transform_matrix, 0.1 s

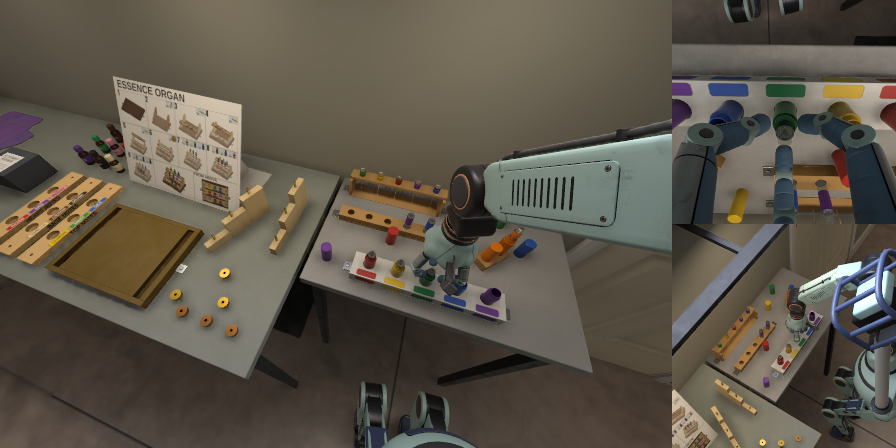R 324 53 87, 0 -2 -100, 63 78 -1, 30, tips 0 -23 146, 19 12 147, -20 12 146. Base. Camera 49 222 592, 58 10 -81, 16 -99 0
matrix: -0.780 0.626 0.005 0.324 0.626 0.780 -0.017 0.053 -0.014 -0.010 -1.000 0.087; gripper: 0.030; thumb: 0.000 -0.023 0.146; index: 0.019 0.012 0.147; middle: -0.020 0.012 0.146
base: 0.000 0.000 0.000

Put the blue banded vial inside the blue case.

matrix: -0.780 0.626 0.005 0.326 0.626 0.780 -0.016 0.052 -0.014 -0.010 -1.000 0.108; index: 0.020 0.012 0.147; middle: -0.020 0.011 0.146
